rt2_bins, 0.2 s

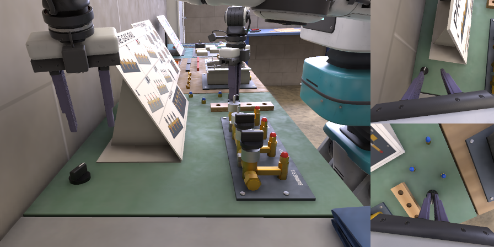R 312 -227 24, 0 0 -100, -58 -81 0, 11. L 633 264 125, 7 -26 -96, -96 -29 1, 55. Base. Camera 431 757 316, 5 -93 -37, -100 -4 -3

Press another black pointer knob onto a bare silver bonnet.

0 128 128 128 128 128 128 255 152 128 107 124 127 173 145 128 128 128
